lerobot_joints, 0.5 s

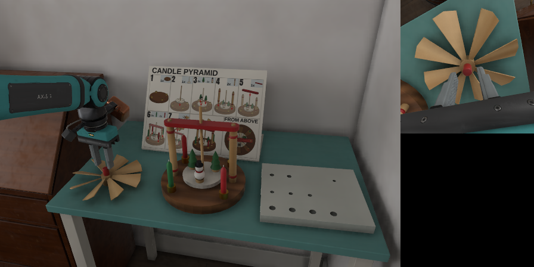R joints -27 -6 115 0 71 8, 518 233 876, 0 -1 -100, -33 94 -1, 36. Camera 151 -529 1394, 63 61 -48, 68 -73 -4
{"j1.pos": -27.1, "j2.pos": -6.4, "j3.pos": 115.3, "j4.pos": -0.3, "j5.pos": 71.1, "j6.pos": 7.9, "grip.pos": 33}

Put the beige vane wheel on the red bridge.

{"j1.pos": -27.0, "j2.pos": -5.9, "j3.pos": 117.6, "j4.pos": -0.1, "j5.pos": 68.0, "j6.pos": 8.3, "grip.pos": 33}
